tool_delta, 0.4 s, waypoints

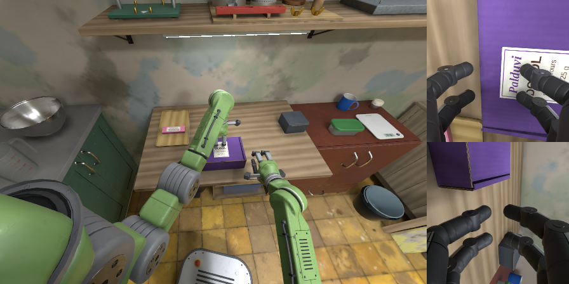R 187 560 379, -7 45 89, -3 -89 45, 13, tips 18 -14 147, 18 14 147, -18 14 147, -18 -15 146. L 25 595 512, -1 99 15, 8 15 -99, 52, tips 18 32 146, 18 -36 147, -18 -36 147, -18 31 146. Base. Camera 689, 0 77 64, 100 0 0

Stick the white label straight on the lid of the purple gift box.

R443500496498500499501t500500500i500500500m500500500r500500500 L500536497511500500507t500508501i500500500m500500500r500508501 B500500500
